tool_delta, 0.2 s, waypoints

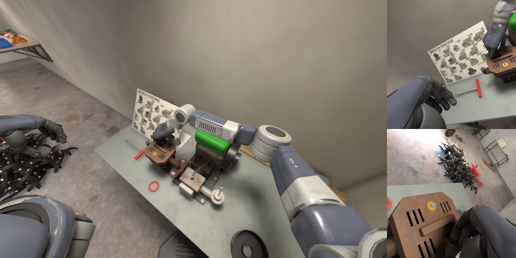R -144 532 397, 0 99 14, -100 0 2, 0, tips 17 35 107, 18 58 108, 7 43 74, -10 40 66, -21 39 60. L -411 309 218, 1 100 0, -25 0 -97, 35, tips 15 -22 124, 21 -72 126, 4 -72 125, -13 -73 121, -28 -74 110. Base. Head 5 47. Camera 722, 0 73 68, 100 0 0

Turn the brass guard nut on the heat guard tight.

R500500501501500505499t501506496i502492496m500500497r500500497l500500497 L500500500500500500500t500500501i500500500m500500500l499501500 B500500500
